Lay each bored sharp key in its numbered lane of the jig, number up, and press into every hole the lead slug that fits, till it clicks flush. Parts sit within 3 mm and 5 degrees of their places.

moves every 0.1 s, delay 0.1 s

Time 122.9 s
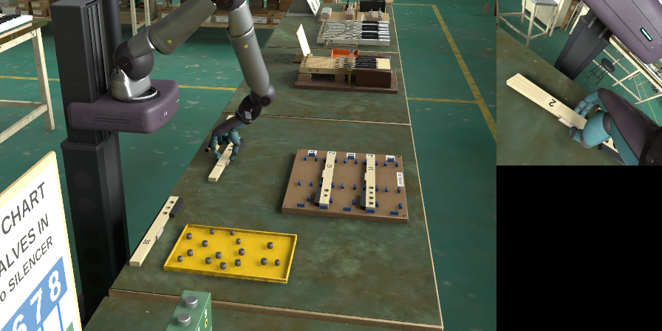C525 R481699685500600500402500520024t515527624i524565625m506565625r490540562l479539556e485568653

R508466496500507499500i498489497r500500497l500500498
R518461492500514500500
R532469486500524500500r500501498l500501498
R542483481500532500500
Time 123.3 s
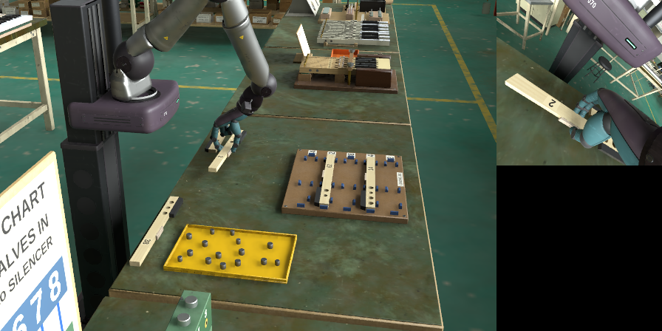C525 R483690684500600500404500526024t515527624i524565625m507565625r490540559l479540553e479562651

R549494478500538500500
R551499477500539500500r499501499l500501499e500512479
R552500476500540500500e501512481
R551500477500539499500
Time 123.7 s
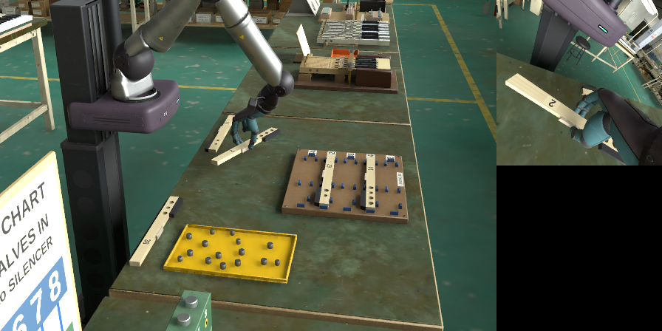C525 R499685677500600500421500562024t515527624i524565625m507565625r490541557l479541552e476562643

R552500477500539499500r500501499
R551499477500539499500
R551499477500540499500
R551499477500540499500
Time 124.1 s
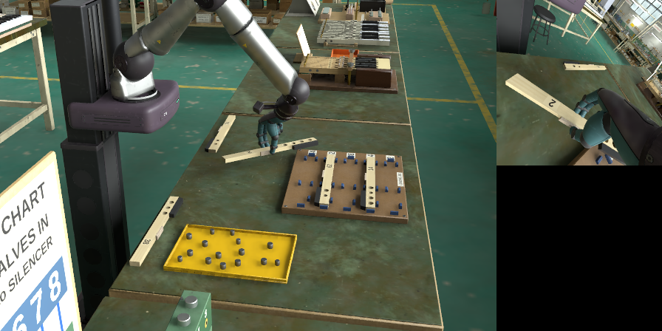C525 R517686670499600500457500590024t515527624i524565625m507565625r490542556l478542551e477566638

R551499478500539499500
R552499478500539499500
R552500478500539499500
R552500478500540499500
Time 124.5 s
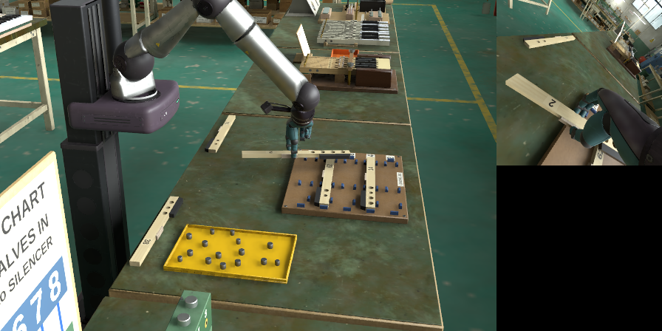C525 R534685663499600500502500600024t515527624i524565625m507565625r490542556l478542551e477570634

R551499478500540499500e508507504
R551499478500539500500
R551499478500539499500
R551499479500539499500
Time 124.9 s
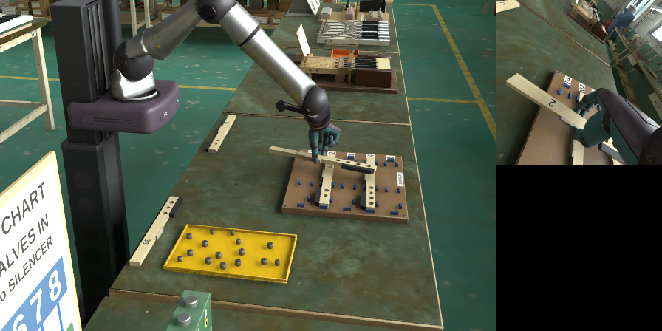C525 R552686655499600500547500588024t515527624i524565625m507565625r490542556l478542551e479573634

R551499479499539499500
R551499479499539500500
R552499479499539500500
R552499479499540499500
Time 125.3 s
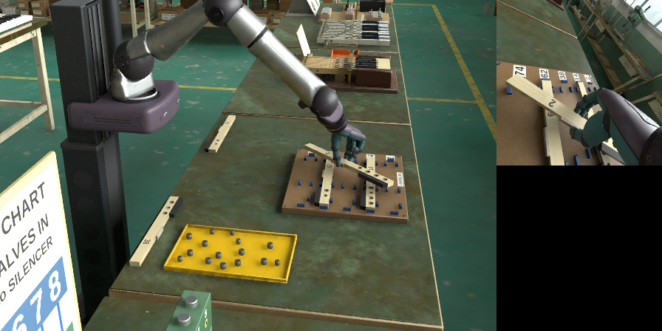C525 R570686648499600501581500559024t515527624i524565625m507565625r490542556l478542551e484576639

R552499479499540499500
R551499479499539499500
R548500481499536499500
R543501483499532499500
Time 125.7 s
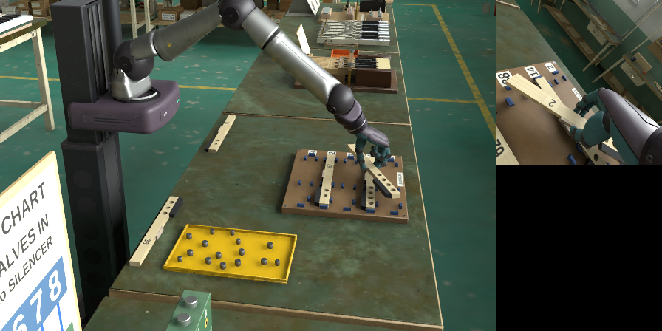C525 R587686640499600501599501516024t515527624i524565625m507565625r490542556l478542551e493581652

R531505489499524499500
R520509494499515500500
R509508498499508500500
hold
